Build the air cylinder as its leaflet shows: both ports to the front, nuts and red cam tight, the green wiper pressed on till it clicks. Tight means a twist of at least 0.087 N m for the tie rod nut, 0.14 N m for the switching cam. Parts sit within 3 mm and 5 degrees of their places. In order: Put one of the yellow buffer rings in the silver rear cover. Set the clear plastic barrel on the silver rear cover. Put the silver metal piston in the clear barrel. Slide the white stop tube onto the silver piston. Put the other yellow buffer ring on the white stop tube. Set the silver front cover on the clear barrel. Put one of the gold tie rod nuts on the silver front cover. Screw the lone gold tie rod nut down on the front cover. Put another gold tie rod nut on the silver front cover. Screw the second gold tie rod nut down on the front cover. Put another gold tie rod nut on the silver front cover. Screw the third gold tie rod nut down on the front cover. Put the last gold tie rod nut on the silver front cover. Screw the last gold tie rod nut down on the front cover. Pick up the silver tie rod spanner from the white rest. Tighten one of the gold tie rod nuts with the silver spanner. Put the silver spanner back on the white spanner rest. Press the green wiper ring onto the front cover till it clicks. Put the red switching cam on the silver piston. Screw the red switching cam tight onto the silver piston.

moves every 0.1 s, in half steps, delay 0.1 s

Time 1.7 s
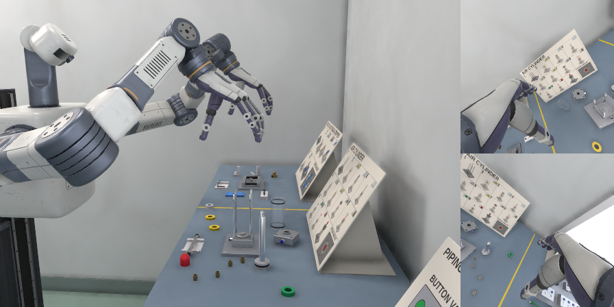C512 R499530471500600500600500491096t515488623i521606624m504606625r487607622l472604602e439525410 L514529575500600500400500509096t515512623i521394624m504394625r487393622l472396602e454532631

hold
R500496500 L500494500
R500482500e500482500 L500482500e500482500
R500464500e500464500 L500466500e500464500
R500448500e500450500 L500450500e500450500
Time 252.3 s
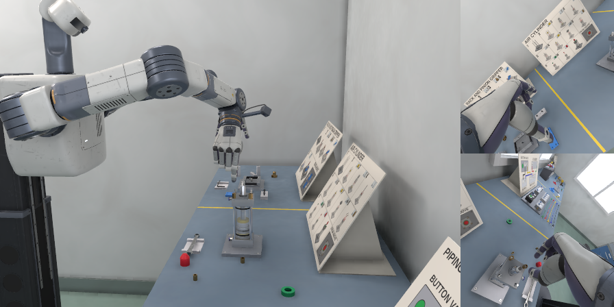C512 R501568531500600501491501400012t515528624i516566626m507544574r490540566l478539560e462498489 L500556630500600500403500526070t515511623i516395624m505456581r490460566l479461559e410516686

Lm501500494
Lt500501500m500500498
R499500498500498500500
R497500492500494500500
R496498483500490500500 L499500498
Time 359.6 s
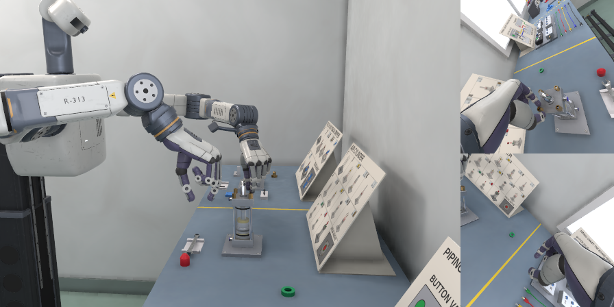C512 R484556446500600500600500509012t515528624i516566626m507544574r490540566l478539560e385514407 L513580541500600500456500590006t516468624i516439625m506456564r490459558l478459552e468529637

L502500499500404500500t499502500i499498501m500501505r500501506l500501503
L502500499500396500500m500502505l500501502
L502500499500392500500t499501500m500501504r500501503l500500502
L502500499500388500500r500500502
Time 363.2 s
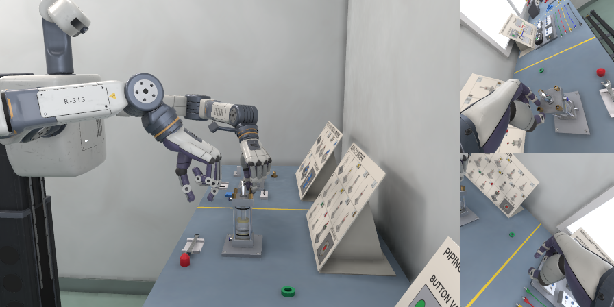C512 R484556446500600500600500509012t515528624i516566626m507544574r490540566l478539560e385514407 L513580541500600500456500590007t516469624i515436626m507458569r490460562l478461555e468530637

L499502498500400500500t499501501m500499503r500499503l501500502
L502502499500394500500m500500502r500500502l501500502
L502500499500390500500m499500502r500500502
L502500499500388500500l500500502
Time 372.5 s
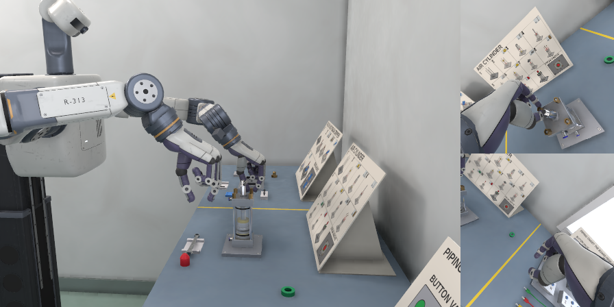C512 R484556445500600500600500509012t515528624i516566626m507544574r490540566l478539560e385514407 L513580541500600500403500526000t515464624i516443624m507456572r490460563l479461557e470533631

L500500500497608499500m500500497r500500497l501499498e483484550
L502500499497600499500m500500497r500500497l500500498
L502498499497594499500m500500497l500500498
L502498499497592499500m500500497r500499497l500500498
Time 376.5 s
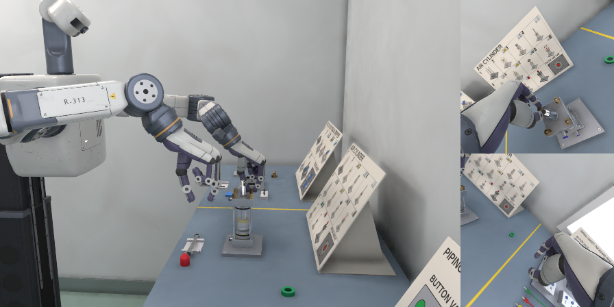C512 R484556445500600500600500509012t515528624i516566626m507544574r490540566l478539560e385514407 L513580541500600500401500517000t515464624i516444625m506456570r490460562l479460555e471531627

L500500500499606498500e483482550
L500500500498596501500m500500497r500499497l500499498
L500500500498592501500
L500500500498590501500m500500497l500499498
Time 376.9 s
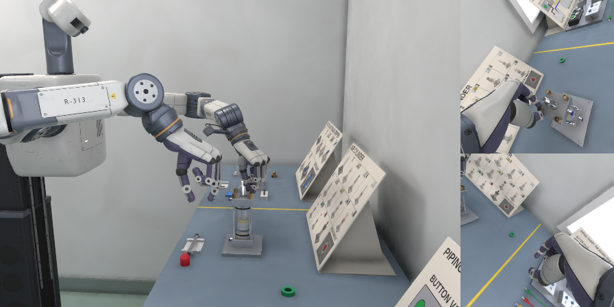C512 R484556445500600500600500508012t515528624i516566626m507544574r490540566l478539560e385514407 L513580541500600501440500580000t515464624i516443625m507456566r490459558l479459552e468529637

L500500500497592499500m500499498r499499499
L500500500499596498500
L500500500499598498500
L499500498500584500500m500500499r500498499e516514441
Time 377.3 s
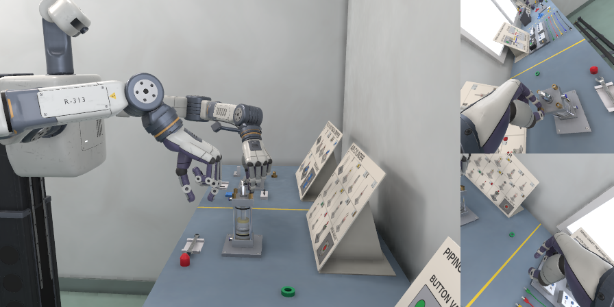C512 R484556445500600500600500509012t515528624i516566626m507544574r490540566l478539560e386514407 L513580541500600500489500599000t515464624i516443625m507455564r490459557l478459551e469533634

L499498498500560500500t501492497i502509497r500499499
L499498498500532500500t500496499i500504499
L498500501500508500500t500501500i500499500m500500501r500501501
L498500501500488500500t500502500i499497500m500500501
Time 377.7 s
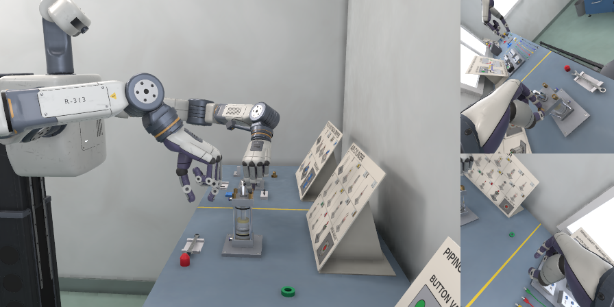C512 R484556445500600500600500509012t515528624i516566626m507544574r490540566l478539560e386514407 L513580541500600499531500595000t515465624i516444625m507455563r490457556l478459551e471535625

L498500501500472500500t500504500i499495500
L500500500500446500500t500505500i499494500m500500502r500501502l500500502e490486543
L500500500500420500500t500503500m500501506r500503503l500501503
L500500500500408500500m500500505r500501506l501502506
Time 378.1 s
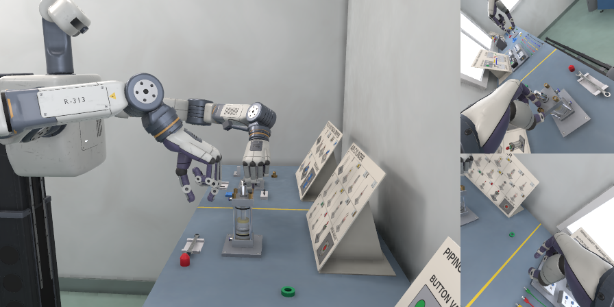C512 R484556445500600500600500509012t515528624i516566626m507544574r490540566l478539560e385514407 L513581541500600500515500599007t515469624i515439625m507455564r490459557l478459552e470534629

L497498499500408500500m499499504r500500504l500501504
L499500498500408500500m499499503r500500503l500500503e493484522
L499500498498406501500m500500502r500500502l500500502e496510508
L502500499498404501500m500500502r500500502
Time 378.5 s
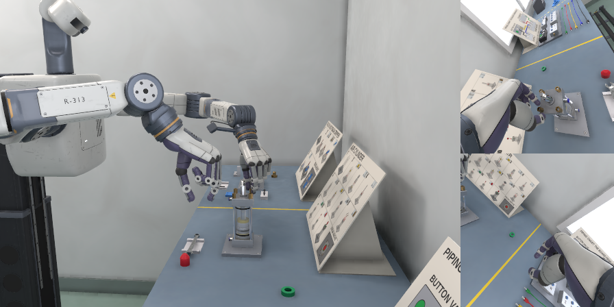C512 R484556445500600500600500509012t515528624i516566626m507544574r490540566l478539560e385514407 L513581541500600500449500586010t515470624i515436626m506455571r490460563l478460557e468530637

L503500501500398500500m500500502r500500502
L502498499500392500500l501500501
L502500499500388500500
L502500499500388500500m500501501r500499501
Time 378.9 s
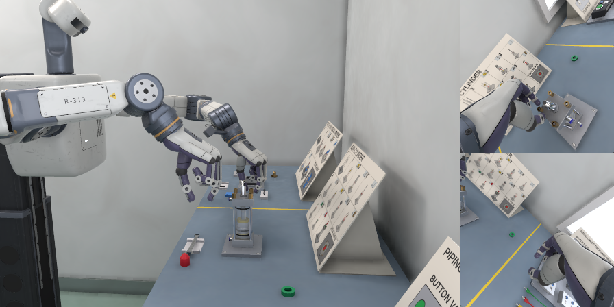C512 R484556446500600500600500509012t515528624i516566626m507544574r490540566l478539560e386514407 L513580541500600499407500536010t515470624i515436626m506455573r490460565l479460559e470532630

L503500501503410501500
L500500500503436501500t500496500i500504500m500501501
L499502503503464501500t500495500i501506500
L498502501503480501500t500495500i501506500e504498481
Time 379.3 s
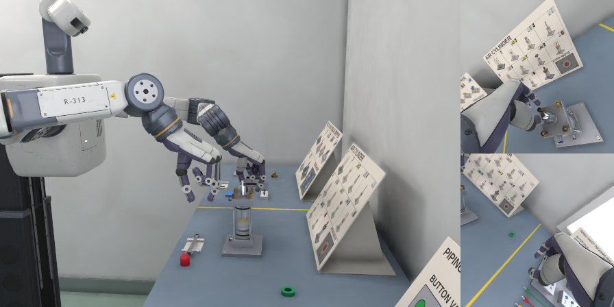C512 R484556445500600500600500508012t515528624i516566626m507544574r490540566l478539560e386514407 L513580541500600499401500483006t515468624i515438626m506457574r490460566l479460559e473534619

L499500503501494502500
L500500500501502502500t501495499i501505499m500500499r500500499
L500500500500516500500t501492497i501509497m500500497r500500497l500500498
L500500500500530500500t501490496i501510496
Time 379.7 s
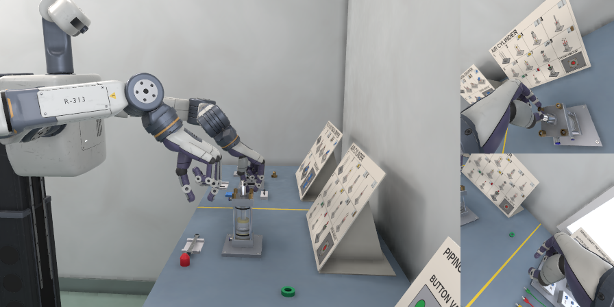C512 R484556445500600500600500509012t515528624i516566626m507544574r490540566l478539560e386514407 L513580541500600499402500479000t515465625i516442626m506457574r490460566l479460559e473533618

L501500502500558500500t501490497i502511496m500500497r500500497l500500497e489492553
L500500500500586500500m500500497r500500497
L498498501500606500500t501489497m500500497r500500497l501499498
L500498500499612498500m500500497r500500497l501499498e477490570
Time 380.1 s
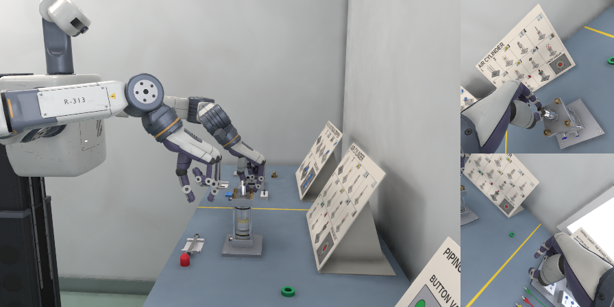C512 R484556445500600500600500509012t515528624i516566626m507544574r490540566l478539560e385514407 L513581541500600500402500521000t515464624i517443625m506456569r490460562l479460556e470532630

L500500500497606499500i501511496m500500497r500500497l500499498
L500498500497600499500m500500497l500500498e489480534
L500498500497594499500m500500497r500499497l500500498
L502498499499590498500
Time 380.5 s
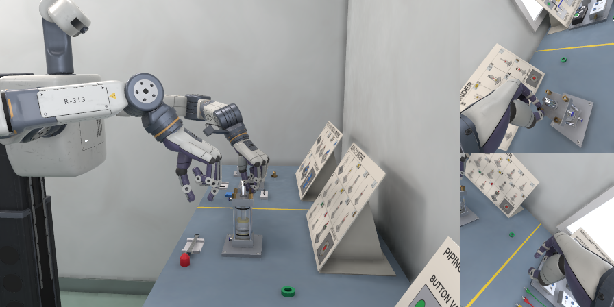C512 R484556445500600500600500508012t515528624i516566626m507544574r490540566l478539560e385514407 L513580541500600500438500578000t515463624i516443625m506456566r490460558l479459553e468529637

L502500499497592499500m500499498l500499498
L502500499500596500500
L500500500500600500500r499499499
L499498498500588500500
